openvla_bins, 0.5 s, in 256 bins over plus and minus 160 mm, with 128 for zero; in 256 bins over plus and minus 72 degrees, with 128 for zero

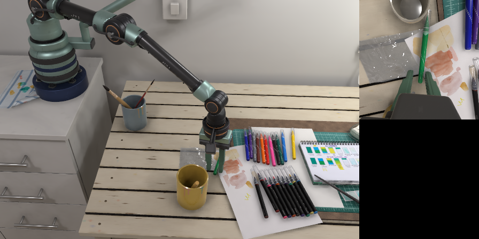R 103 139 901, 6 78 63, 94 17 -29, 24. Camera 1462, 0 -75 -66

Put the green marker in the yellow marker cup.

128 131 130 128 128 128 0
